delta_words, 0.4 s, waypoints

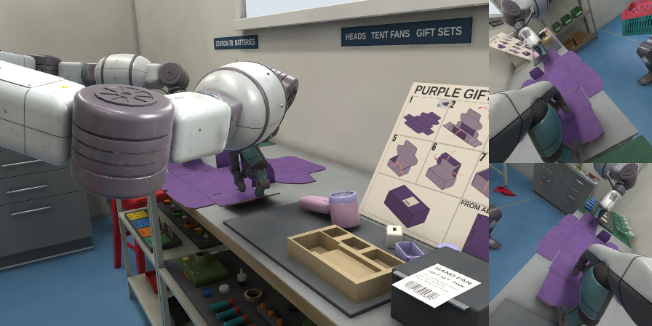R -5 333 989, 6 99 -11, -46 13 88, 44, tips 24 12 145, 22 98 145, 8 55 93. L -207 333 1370, -6 99 12, -47 -14 87, 43, tips 22 -13 145, 22 -98 145, 8 -54 93. Base. Camera 368, -1 26 97, 100 6 0

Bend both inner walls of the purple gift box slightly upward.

R left 20 up 30 away 30 tipaway 5 tipleft 2 close 11t498511497i500499499m500500500 L right 10 up 30 near 30 tipnear 5 tipright 2 close 10t500490496i500500500m500500501 B500500500
